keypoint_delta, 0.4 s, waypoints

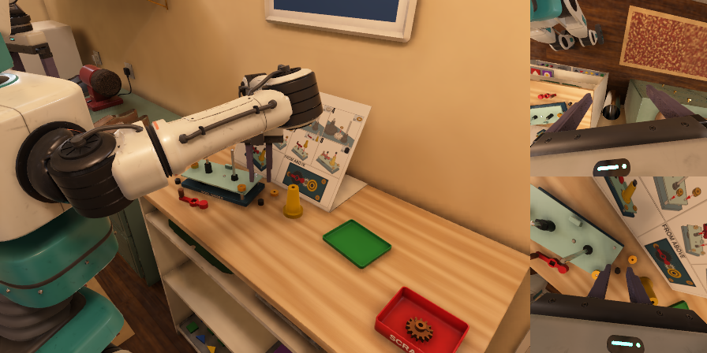R -31 537 828, 0 100 0, 100 0 -5, 36. L -630 321 949, 0 100 0, -89 0 46, 128. Base. Camera 1454, -2 54 84, 100 3 0

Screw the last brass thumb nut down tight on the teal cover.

R519510505519500457485500543 L499500500 B500500500
